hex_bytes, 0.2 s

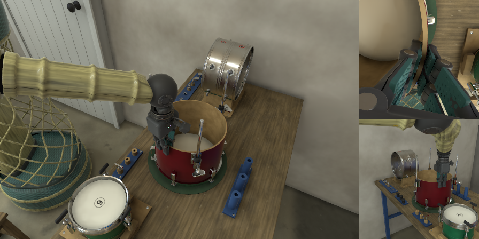R -37 609 493, 2 100 3, -68 3 -73, 7. Base. Camera 1556, 1 70 71, 100 -2 0

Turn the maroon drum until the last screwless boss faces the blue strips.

8058017FF8078097F1FFF800800800
